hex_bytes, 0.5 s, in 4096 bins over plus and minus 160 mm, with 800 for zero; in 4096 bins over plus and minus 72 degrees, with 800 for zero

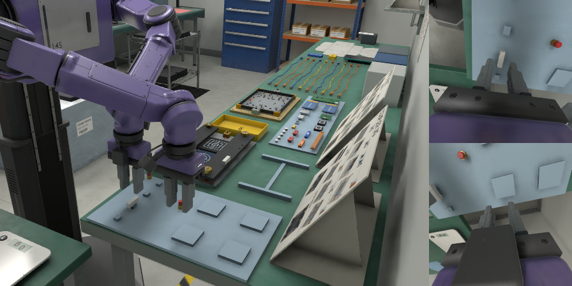R -56 490 707, 0 100 0, 88 0 -48, 31. L -185 525 825, 0 100 0, 90 1 -44, 31. Base. Camera 597, 2 44 90, 100 -4 0

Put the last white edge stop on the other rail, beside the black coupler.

800800800800800800AB77FE7FF85F800800800AB7800800800
